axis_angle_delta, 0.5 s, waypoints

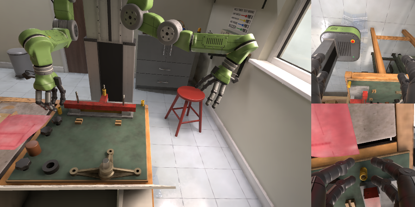R 280 -184 55, 0 0 -100, -99 17 0, 27, tips 19 -21 146, 18 21 146, -18 22 146, -18 -22 146. L 246 474 130, 2 -38 -93, 100 3 0, 126, tips 18 74 147, 18 -74 147, -18 -74 147, -18 74 147. Base. Camera 872 153 487, -82 13 -55, 7 99 12

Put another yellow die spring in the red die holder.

right position: 0.0 0.1 -1.5; rotation: -0.27 -0.89 -0.38 0.1; gripper: 2.6; thumb: 0.0 0.0 0.0; index: 0.0 0.0 0.0; middle: 0.0 0.0 0.0; ring: 0.0 0.0 0.0
left position: 0.0 0.0 0.0; thumb: 0.0 0.0 0.0; index: 0.0 0.0 0.0; middle: 0.0 0.0 0.0; ring: 0.0 0.0 0.0
base: 0.0 0.0 0.0
